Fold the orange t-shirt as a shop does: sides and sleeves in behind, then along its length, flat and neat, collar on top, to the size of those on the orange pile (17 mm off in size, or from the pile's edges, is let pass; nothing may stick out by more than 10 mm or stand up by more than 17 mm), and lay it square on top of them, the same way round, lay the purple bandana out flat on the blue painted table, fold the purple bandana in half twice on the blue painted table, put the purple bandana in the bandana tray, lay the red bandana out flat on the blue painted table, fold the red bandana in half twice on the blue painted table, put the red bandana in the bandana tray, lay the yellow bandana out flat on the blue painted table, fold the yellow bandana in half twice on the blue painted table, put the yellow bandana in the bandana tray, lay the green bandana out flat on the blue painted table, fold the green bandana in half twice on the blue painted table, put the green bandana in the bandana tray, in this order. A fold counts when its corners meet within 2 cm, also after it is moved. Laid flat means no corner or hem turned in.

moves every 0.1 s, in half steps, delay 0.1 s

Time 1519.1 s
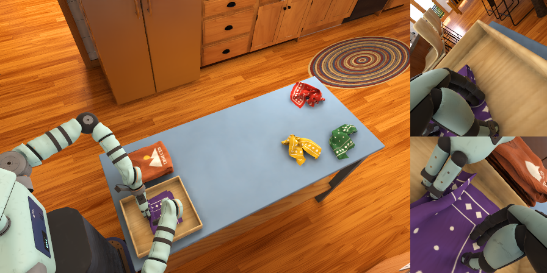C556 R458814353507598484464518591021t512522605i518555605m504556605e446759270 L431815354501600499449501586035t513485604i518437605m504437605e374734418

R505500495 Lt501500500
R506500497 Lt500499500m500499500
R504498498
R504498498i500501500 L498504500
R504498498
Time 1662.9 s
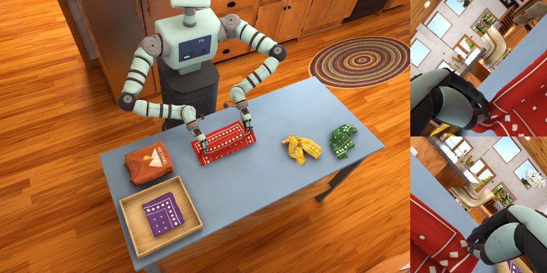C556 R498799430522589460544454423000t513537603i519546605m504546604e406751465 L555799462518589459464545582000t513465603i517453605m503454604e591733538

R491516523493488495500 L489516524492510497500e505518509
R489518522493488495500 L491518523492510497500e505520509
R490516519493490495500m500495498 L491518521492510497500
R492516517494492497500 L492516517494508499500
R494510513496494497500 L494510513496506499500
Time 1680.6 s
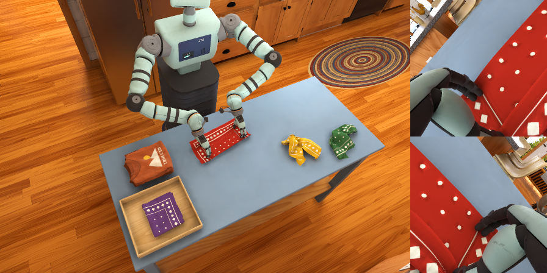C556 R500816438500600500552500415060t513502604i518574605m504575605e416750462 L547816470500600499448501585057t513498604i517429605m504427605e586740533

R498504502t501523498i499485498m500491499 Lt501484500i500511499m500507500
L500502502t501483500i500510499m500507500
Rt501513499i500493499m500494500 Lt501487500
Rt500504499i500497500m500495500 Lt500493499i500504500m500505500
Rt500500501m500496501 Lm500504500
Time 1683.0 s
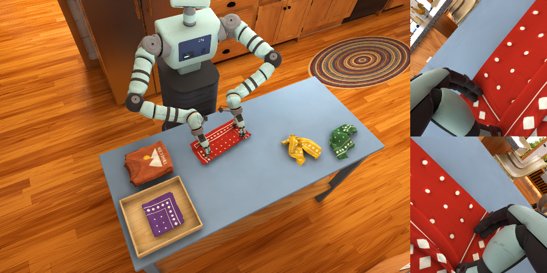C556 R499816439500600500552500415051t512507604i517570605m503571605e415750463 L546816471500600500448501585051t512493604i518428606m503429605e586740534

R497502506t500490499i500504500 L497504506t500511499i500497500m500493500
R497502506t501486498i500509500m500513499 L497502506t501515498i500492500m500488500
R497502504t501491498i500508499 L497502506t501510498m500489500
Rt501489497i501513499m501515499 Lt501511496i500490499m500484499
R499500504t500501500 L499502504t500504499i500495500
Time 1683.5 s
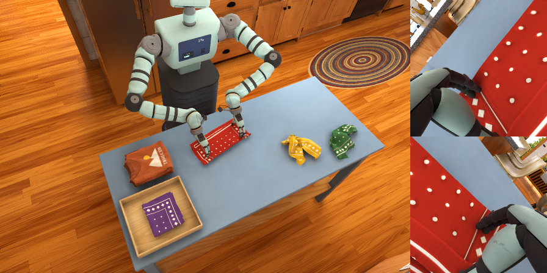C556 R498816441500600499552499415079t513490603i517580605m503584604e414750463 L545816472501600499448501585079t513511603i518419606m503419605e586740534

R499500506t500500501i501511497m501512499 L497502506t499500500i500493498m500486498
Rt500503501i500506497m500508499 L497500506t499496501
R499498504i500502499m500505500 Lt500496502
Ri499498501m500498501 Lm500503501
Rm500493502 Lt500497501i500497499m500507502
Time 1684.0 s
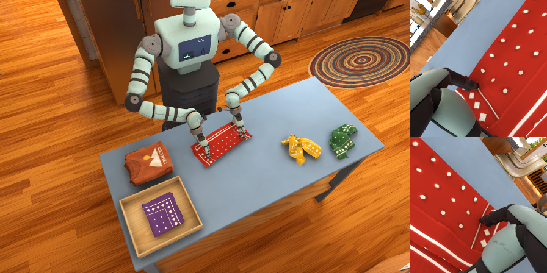C556 R498817441500600500552499415081t513489603i518591603m504599603e414750463 L545817473501600499448501585081t513512602i518412605m503402603e586740534

Ri500499500m500492501 Lm500508502
Rm499492501
Rm499493501 Lt500498501m500505501
Rm499494501 Lt500498501i500501500m500505501
Rm500494501 Lm500505501
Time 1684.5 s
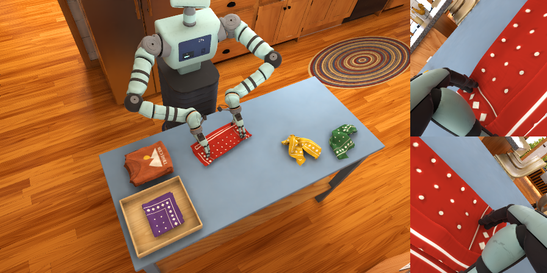C556 R498817441501600499552499415081t513489603i518589604m503592604e414750463 L545817473501600499448501585081t513511603i518410604m503408605e587740534

hold
Lm500504501
Lm500504501
Rm500497501
hold
Lm501504501
hold
hold
Rm501498501
Lt500499500
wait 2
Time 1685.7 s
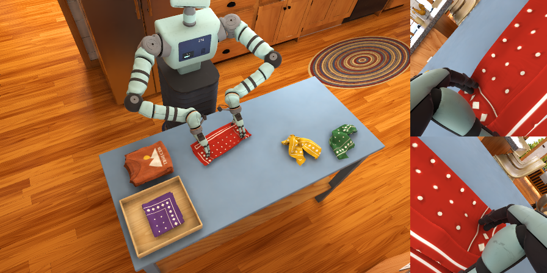C556 R498816441501600499552499415081t513489603i518589604m503589605e414750463 L545816473501600499448501585081t513510603i518411604m504411605e587740534

Rm500498501
Lm500503500
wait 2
Lt501499500
hold
Lt501498500
Rm501499500 Lm499502501
Lt500498500
Lt500498500
Lt500498500
Lt500501500
Rm500499501 Lt499503500
Lm500501501
Lt500502500
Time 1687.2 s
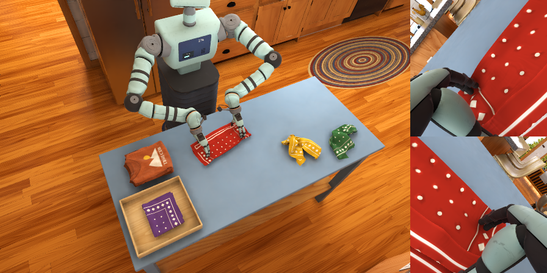C556 R498816441501600499552499415081t513489603i518589604m504589605e414750463 L545817473501600499448501585081t513508603i518411604m503411605e586740534

Lt500501500
hold
Rm500499500
hold
hold
Rm500500501 Lm500501500
Rm500500501
Rm500500501
Rm500500499
Lm500500501
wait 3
Rm500500501 Lm500500499
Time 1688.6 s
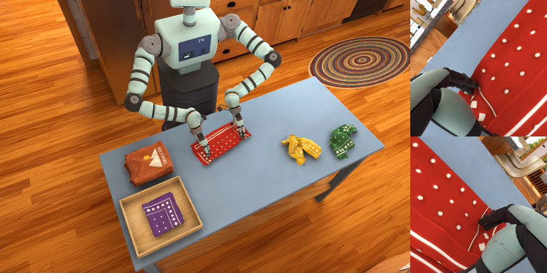C556 R498817441501600499552499415081t513489603i518589604m503590605e414750463 L545817473501600499448502585081t513510603i518411604m503411605e586740534

hold
hold
hold
hold
Lm500500501
hold
hold
hold
hold
Rm501500500
hold
Rm501500501
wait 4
Lt500500499
hold
Rm500499500
Lt500500501
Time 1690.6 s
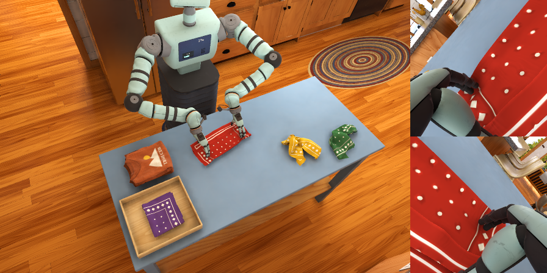C556 R498816441501600499552499415081t513489603i518589604m504590606e414750463 L545817473501600499448501585081t513510603i518411604m503410605e586740534

hold
Lm500499500
hold
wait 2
Rm500500499
hold
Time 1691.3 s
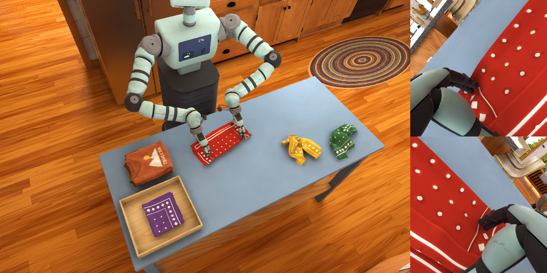C556 R498817441501600499552499415081t513489603i518589604m504590605e414750463 L545817473501600499448501585081t513510603i518411604m503410605e586740534

hold
Lm500500501
Rm500499501 Lt500501500
hold
Lm500501500
Rm500499501
Lt500499500
Rm500499501
hold
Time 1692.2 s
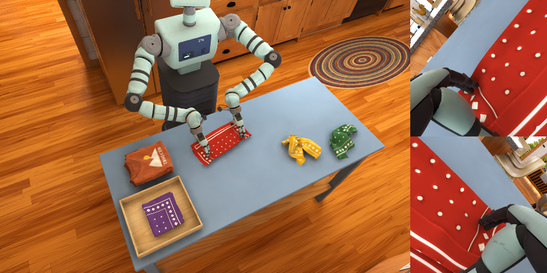C556 R498816441501600499552499415081t513489603i518589604m503590605e414750463 L545817473501600499448501585081t513511603i518411604m503410605e586740534

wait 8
Lm500502500
hold
Lt500499499
Lt500498500
hold
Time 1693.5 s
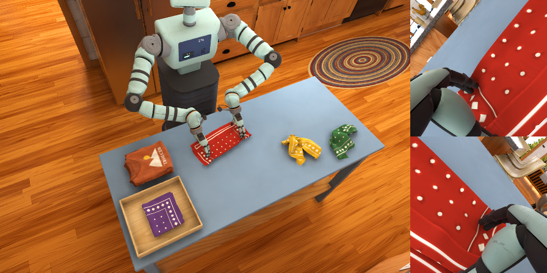C556 R498816441501600499552499415081t513489603i518589604m503590605e414750463 L545817473501600499448501585081t513511603i518411604m504410605e586740534

Lt500499501
Lt500500501m499502501
hold
Lt500501500
Rm501499500
Lm500502501
Lt500501499
hold
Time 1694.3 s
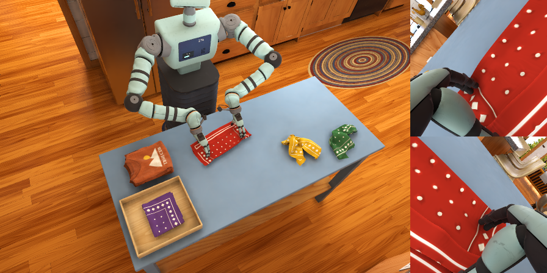C556 R498816441501600499552499415081t513489603i518589604m504590605e414750463 L545817473501600499448501585081t513510603i518411604m503410605e586740534

hold
Lt500501500
Lt500500501
Rm500499501
hold
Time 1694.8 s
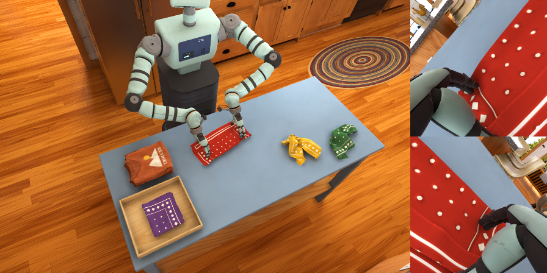C556 R498817441501600499552499415081t513489603i518589604m504590605e414750463 L545817473501600499448502585081t513511603i518411604m503410605e586740534

hold
hold
hold
hold
Lm500502500
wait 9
Rm500500501
Rm499500500
Lm500502501
hold
Rm500499500
Rm501500500 Lt500499500
hold
hold
hold
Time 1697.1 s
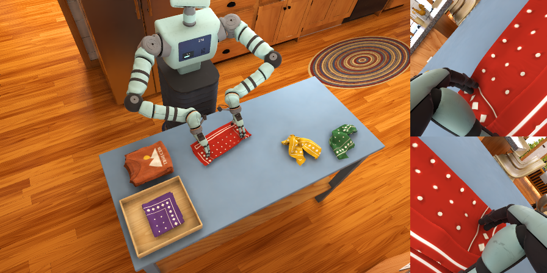C556 R498816441501600499552499415081t513489603i518589604m503590605e414750463 L545817473501600499448501585081t513510603i518411604m503410605e587740534

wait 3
Rm500499501
hold
Lt500499500
hold
Lt500498500
hold
Lt500498500
hold
Lt501498501
Lt500500501
Lt500501501
R500498502 L500498502t500503499
R500494502 L500494502
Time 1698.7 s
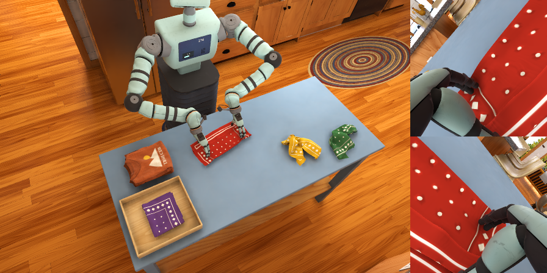C556 R498816441501600499552499415081t513489603i518589604m503590605e414750463 L545816473501600499448501585081t513508604i518411604m503410605e586740534

R500490500 L498490502t500502499m500502500
R500484502 L498484502m500501500
R499480504500500502500m500500499 L500480502m500499499
R498480502m500501499 L500480504
R500480502 L500482504500500502500
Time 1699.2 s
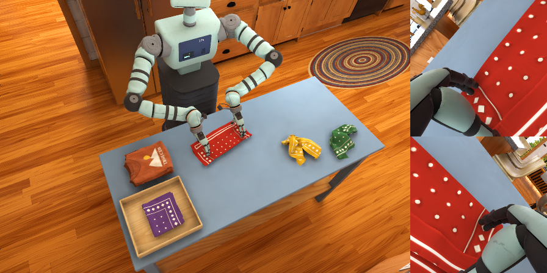C556 R498813441500600500552500415081t513489603i518589604m504589605e414749463 L545813473501600499448501585081t513511603i518411604m503412605e587739534

R500482502 L500484502m500499500
R500488502 L500488500
R500492502 L498490502
R500494502 L498494502
hold
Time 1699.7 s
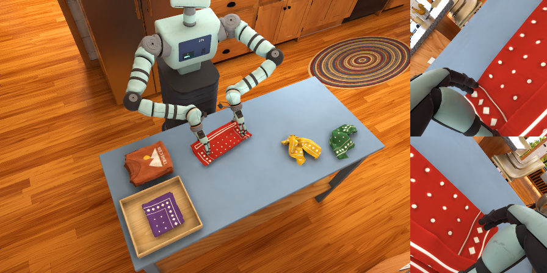C556 R498811441500600500552500415081t513489603i518589604m504590605e413747462 L545810473500600500448500585081t513511603i518411604m503410605e588736534

R500496502
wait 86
L500496504502498500500t500496501i500504501m500502500
L499496506502498502500t500491501i500512501m500508500
L499498506504498503500t500486501i500515501m500512500
L499498508506498503500t500489501i500508500m500512500
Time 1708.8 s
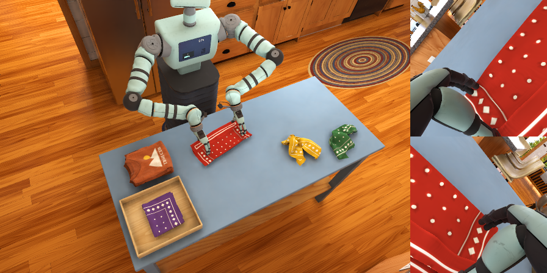C556 R498811441500600500552500415081t513489603i518589604m504590605e413747462 L545810473499600501447499585081t513508603i518415605m503413605e588736534

L497496510506498503500t500492501i500506500m500505500
L498496512507496505500t500495499m500505500
L498498512509496505500m500504500
L498498514509496505500t500502500i500504500m500505500
L498498514509496505500t499500500i500500501m500502500
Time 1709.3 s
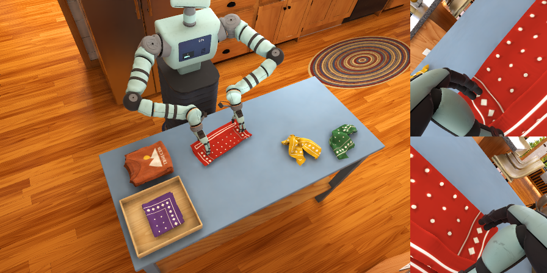C556 R498810441500600500552500415081t513489603i518589604m504590605e413747462 L544811476495600508445491583056t513495605i518427605m504425605e588735534

L496498513509498505500t500499500
L496498513507498505500i500499500
L496500513504498503500t500499500
L495502511504498503500
L495504511
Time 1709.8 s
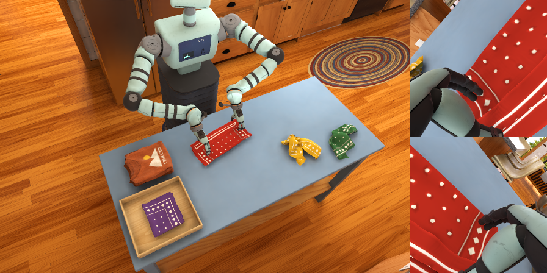C556 R498811441500600500552500415081t513489603i518589604m504590605e413747462 L543811479491599514443483581054t513494605i518427606m504427605e589735535

L495506511502500502500
L493508511504500501500
L493506509
L493504509
L493502511
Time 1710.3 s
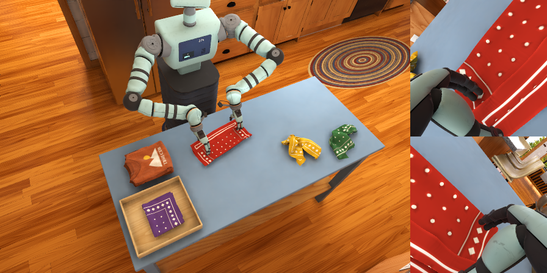C556 R498811441499600500552500415081t513489603i518589604m504590605e413747462 L541813482489598517443479580054t513494605i518427605m504427605e588736535

L493498511
L493496509
L493498509
L495498511
L495496511
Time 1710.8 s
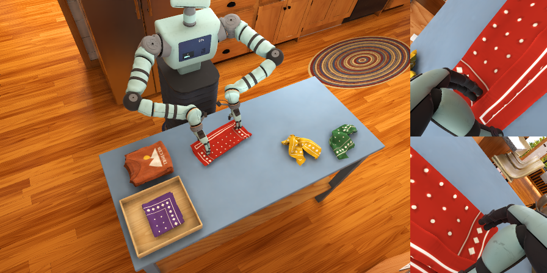C556 R498810441500600500552500415081t513489603i518589604m504590605e413747462 L540814484488598517443479580054t513494605i518427605m504427605e588737535

L493496509
L493496509
L493494509
L495494509
L495494511
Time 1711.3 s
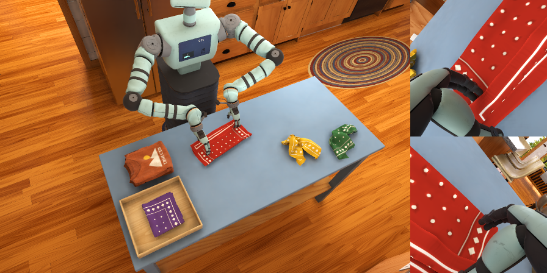C556 R498811441500600500552500415081t513489603i518589604m504590605e413747462 L538814486489598517443479580054t513494605i518427605m504427605e588736534

L493494511
L493494511
L493494511
L493494511
L493494511
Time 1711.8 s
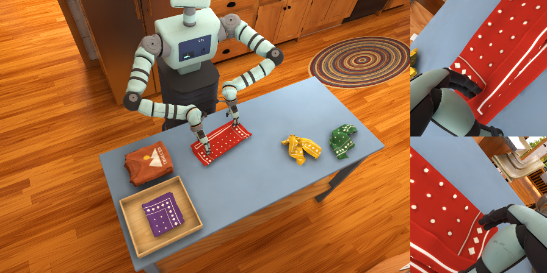C556 R498811441500600500552500415081t513489603i518589604m504590605e413747462 L536813488488598517443479580054t513494605i518427605m504427605e588736534

L493494511
L493496511
L493496509
L495496507
hold
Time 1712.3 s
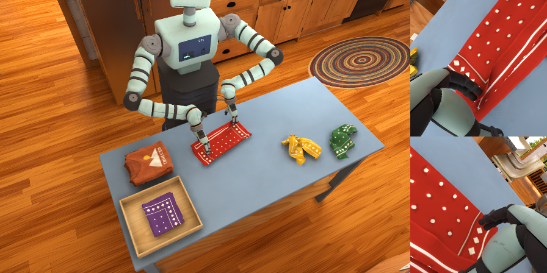C556 R498811441500600500552500415081t513489603i518589604m504590605e413747462 L535812491489598517443479580054t513494605i518427605m504427605e588736534

hold
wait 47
R496494502t499504501i500497501m500496500 L497498504500502502500
R494492501 L495498505
R492490499 L490500503500502500500
R488488498 L488500501500504500500
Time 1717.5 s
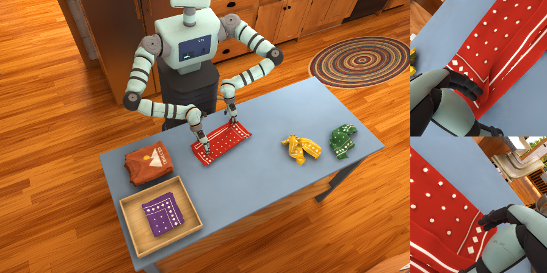C556 R497810441500600500552500415081t513492604i518587605m504587605e413746462 L534812491488598518444479580054t513494605i518427605m504427605e588736534

R481484496500500498500 L486500500498506500500
R479480497498500498500 L486500500
R475478497 L488498498500504500500
R473478495498502498500 L487498496500506500500e491498489
R473478495 L485498494500508500500
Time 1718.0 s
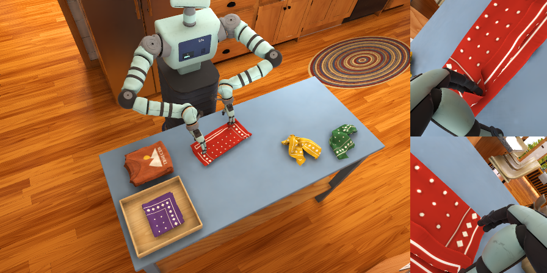C556 R492806440500600499552499415080t512493604i518586605m504586605e407743463 L530813490489598518447479582054t513494605i518427605m504427605e586737532

R471476494498500498500 L485498492500508500500
R471472494 L485498490500506500500
R471474494498500498500 L485498490500506500500
R471474494496500499500 L485496490498508502500
R471476496 L485498490498508502500
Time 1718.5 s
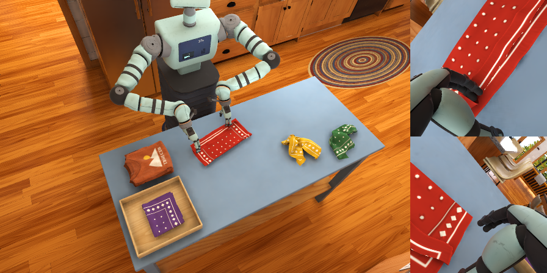C556 R484800437502600497552496414080t512493604i518586605m504586605e399738464 L526813488490598519453479586054t513494605i518427605m504427605e583737529

R473476495498500498500 L485498492500506500500
R475476495 L485496490500506500500
R475478495498502498500 L482496488500508500500
R479480497 L480498488500508500500
R484484498498500500500 L482498488498506500500
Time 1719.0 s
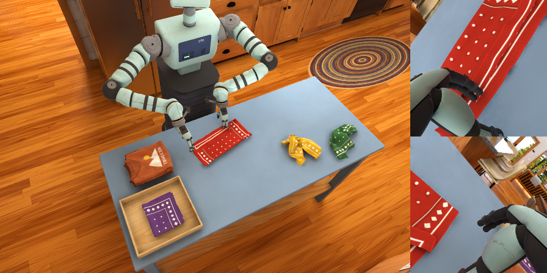C556 R477794435504600494551493414080t512493604i518586605m504586605e391733467 L522813484491598520460478589054t513494605i518427605m504427605e579738527

R486486498 L487496490498506500500
R490488499 L491496493
R496490500 L494498497500502500500
hold
hold
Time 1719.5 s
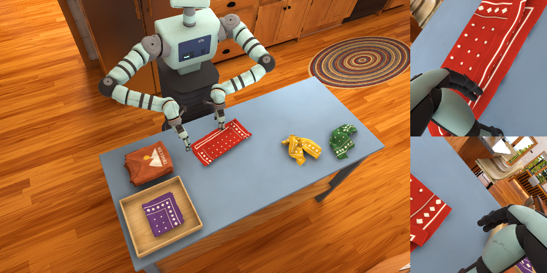C556 R473791434504600493551492414080t512493604i518586605m504586605e388731469 L518813481492598520464479591054t513494605i518427605m504427605e576739525

L500496502
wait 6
R500496504 L502492502498500500500
L502484502496500499500
L504476503496498499500
L504470503494498499500
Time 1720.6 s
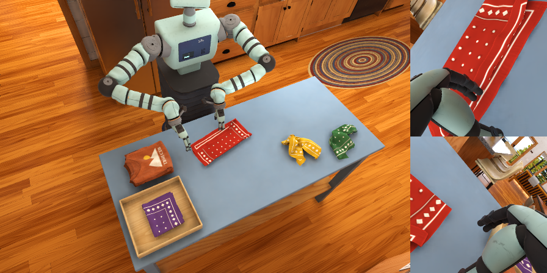C556 R473791434504600493551492414080t512493604i518586605m504586605e388731469 L518812481492598518464480591054t513494605i518427605m504427605e577738524

L506468503492498497500
L506468503491496495500
L506472501492496497500
L508478503494498497500
L515486506494498497500
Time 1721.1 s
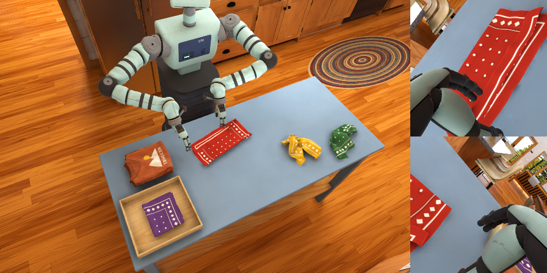C556 R473791434504600493551492414080t512493604i518586605m504586605e388731469 L520804481494599511460488591054t513494605i518427605m504427605e578733525

L521492507494496497500
L530494512494494497500
L536494516491494495500
L540494517491496495500
L542496517494494497500
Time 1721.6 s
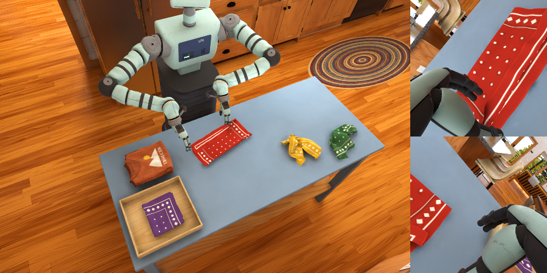C556 R473791434504600493551492414080t512493604i518586605m504586605e388731469 L526802482498600504457495590054t513494605i518427605m504427605e582731528

L542496517494494497500
L538496515494496497500
L530496512494496497500e514494516
L520498512496496497500
L511502509
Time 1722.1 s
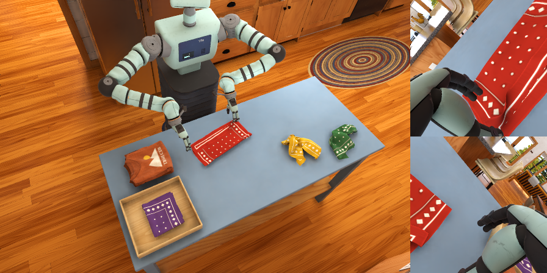C556 R473791434504600493551492414080t512493604i518586605m504586605e388731469 L537802486501600497453503588054t513494605i518427605m504427605e589730535

L507508505498498498500
L504514503498496498500
L503522506498498498500
L503526506498498498500
L503526506
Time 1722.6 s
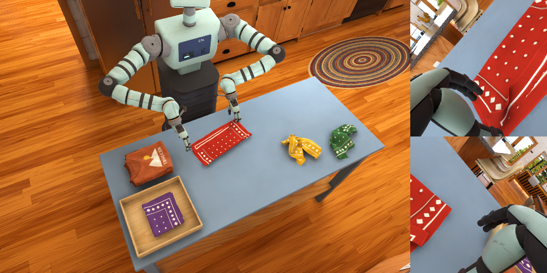C556 R473791434504600493551492414080t512493604i518586605m504586605e388731469 L539805487503600495451505587054t513494605i518427605m504427605e590733536

L503526506498498500500
L502522504
L500516502
L500510502498500498500
hold
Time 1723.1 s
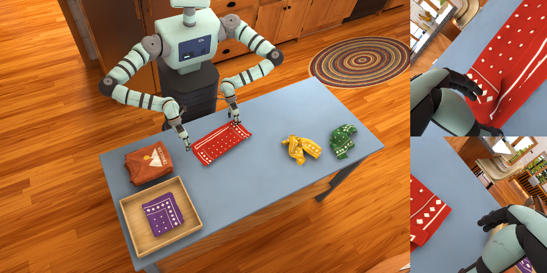C556 R473791434504600493551492414080t512493604i518586605m504586605e388731469 L539812487503600494449506586054t513494605i518427605m504427605e589739536

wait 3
Lt500496500i500504500m500502500
Lt500499500i500502500
Lt500498500i500502500m500501500
Lt500490500i500507500m500504500
Lt500499500i500501500m500501500
Lt500494500i500505500m500503500
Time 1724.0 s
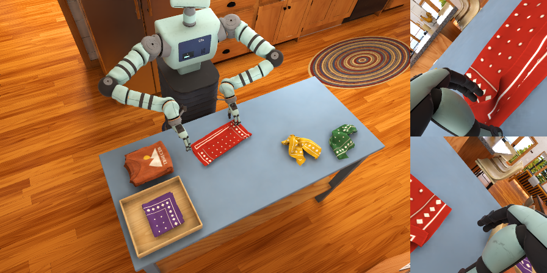C556 R473791434504600493551492414080t512493604i518586605m504586605e388731469 L539813487504600493449507586049t513491605i518431605m504429605e589739536

Lt500501500i500499500m500502500
Lt500497500i500503500m500505500
Lt500499500i500501500m500501500
Lt500493499i500505500m500502500
Lt500499500i500501500m500502500
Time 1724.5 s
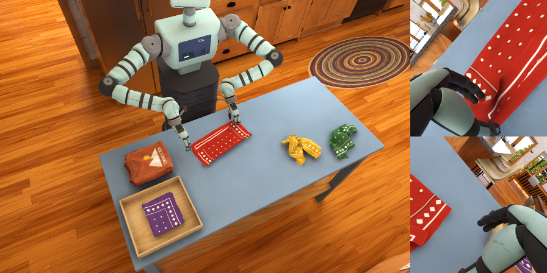C556 R473791434504600493551492414080t512493604i518586605m504586605e388731469 L539813487504600493449507586040t513486605i518435605m504433605e589739536

Lt500497500i500504500m500505500
Lt500499500i500502500m500505500
Lt500495499i500504500m500501500
Lt500499500i500501500m500502500
Lt500499500i500501500m500501500
Lt500494499i500504499m500503499
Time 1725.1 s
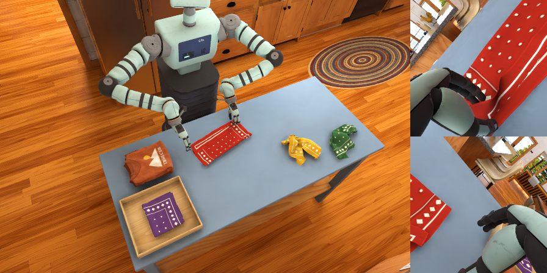C556 R473791434504600493551492414080t512493604i518586605m504586605e388731469 L539813487504600493449507586030t513482604i518440605m504438605e589739536

Lt500498500i500502500m500504500
Lt500494499i500504499m500502500
Lt500501500i500500501
Lt500497500i500502500m500501500
Lt500493498i500505499m500503499
Lt500501500i500501500m500501500
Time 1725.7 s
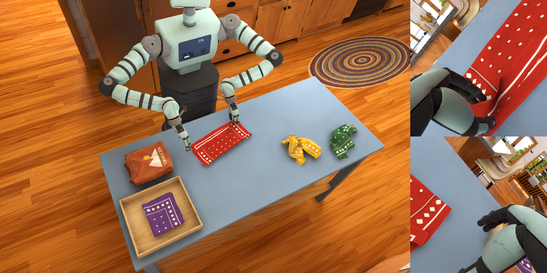C556 R473791434504600493551492414080t512493604i518586605m504586605e388731469 L539813487504600493449507586022t513477604i518443605m504441605e589739536

Lt500496499i500504499m500502499
Lt500503502i500499501m500501501
Lt500499500i500501500m500501500
Lt501492498i500505499m500503500
Lt500498500i500502500m500504500
Lt500499500i500501500m500501500
Lt500495499i500503499m500502499
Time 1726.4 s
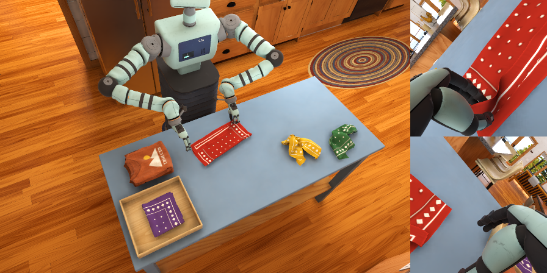C556 R473791434504600493551492414080t512493604i518586605m504586605e388731469 L539813487504600493449507586011t513471603i518449604m504446605e589739536

Lt500502500i500499500m499500500
Lt500495499i500504499m500502500
Lt499504502i500498501m500500501
Lt500501500
Lt500496499i500502499m500502499
Lt500498500i500503500m500505500
Lt500499501
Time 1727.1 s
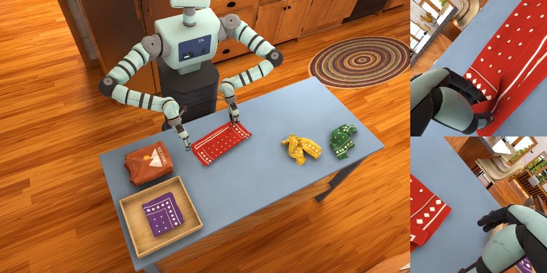C556 R473791434504600493551492414080t512493604i518586605m504586605e388731469 L539813487504600493449507586010t513471603i518449605m504447605e589739536

Lt500500501i500501501
Lt500498501i500503501m500505500
Lt500497500m500505500
Lt500497500i500505500m500505500
Lt500496500i500506499m500505500
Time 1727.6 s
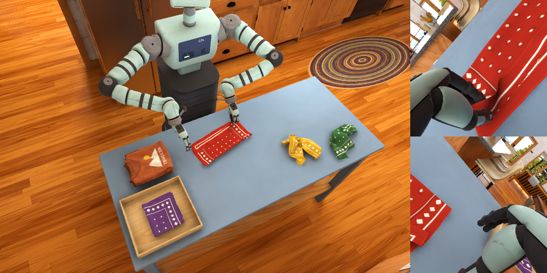C556 R473791434504600493551492414080t512493604i518586605m504586605e388731469 L539813487504600493449507586002t513468604i518453606m504454605e589739536

Lt500496500i500506499m500505500
Lt500495500i500506499m500506500
Lt500494499
Lt500493497m500503498
Lt501484494i498510496m501506496
